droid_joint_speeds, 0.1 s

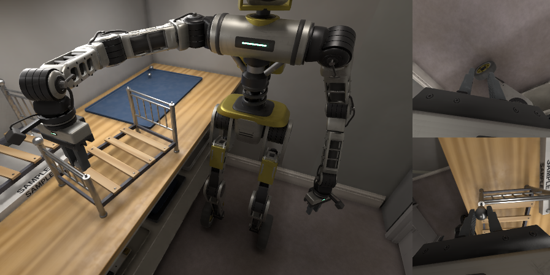R joints 85 39 -79 62 -97 95 -156, 566 -302 1024, 0 0 -100, -3 -100 0, 25. L joints -32 18 -2 64 -153 32 -146, 49 350 513, 0 0 -100, 71 -71 0, 30. Torso joints 471. Base. Camera 827 150 1430, -73 -31 -62, -39 92 0

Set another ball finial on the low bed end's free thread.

[-0.04, -0.01, -0.01, -0.05, -0.01, -0.05, -0.04, 0.86, 0.00, 0.00, 0.00, 0.00, 0.00, 0.00, 0.00, 0.72, 0.000, 0.000, 0.000, 0.00]
